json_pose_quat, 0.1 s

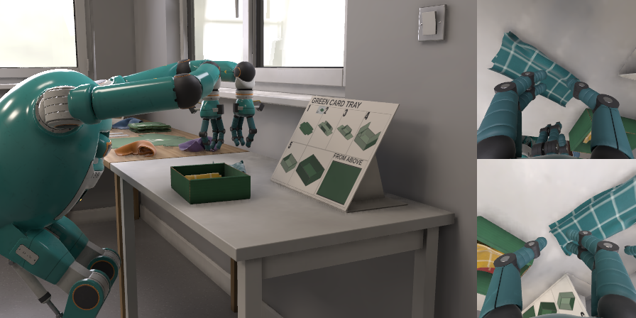R 494 47 106, 2 -1 -100, 50 86 0, 29, tips 0 -24 145, 12 22 147, -12 23 146. L 603 129 105, -1 -1 -100, 54 -84 0, 30, tips 0 24 146, 12 -23 147, -12 -23 147. Base. Camera 522 -1739 365, 3 99 -17, 100 -3 -1
{"right": {"position": [0.494, 0.047, 0.106], "rotation": [0.010, 0.260, 0.966, -0.002], "gripper": 0.029, "thumb": [0.000, -0.024, 0.145], "index": [0.012, 0.022, 0.147], "middle": [-0.012, 0.023, 0.146]}, "left": {"position": [0.603, 0.129, 0.105], "rotation": [0.001, 0.959, 0.283, -0.007], "gripper": 0.030, "thumb": [0.000, 0.024, 0.146], "index": [0.012, -0.023, 0.147], "middle": [-0.012, -0.023, 0.147]}, "base": [0.000, 0.000, 0.000]}

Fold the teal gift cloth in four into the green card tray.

{"right": {"position": [0.493, 0.063, 0.102], "rotation": [0.015, 0.218, 0.976, -0.001], "thumb": [0.000, -0.025, 0.145], "index": [0.012, 0.023, 0.147]}, "left": {"position": [0.602, 0.132, 0.099], "rotation": [0.000, 0.973, 0.233, -0.007]}}
